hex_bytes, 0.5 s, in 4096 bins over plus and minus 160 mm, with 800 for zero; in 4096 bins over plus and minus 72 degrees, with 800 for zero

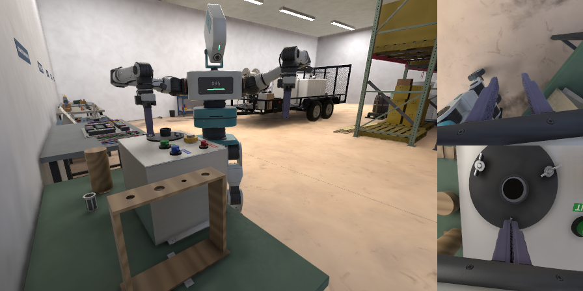R -310 192 888, 0 100 0, 53 0 -85, 2. L 308 133 941, 0 100 0, -22 0 -98, 47. Base. Camera 522, 0 28 96, 100 2 0

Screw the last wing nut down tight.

8008008007FC7FFE2DFF3800800800800800800A2D800800800
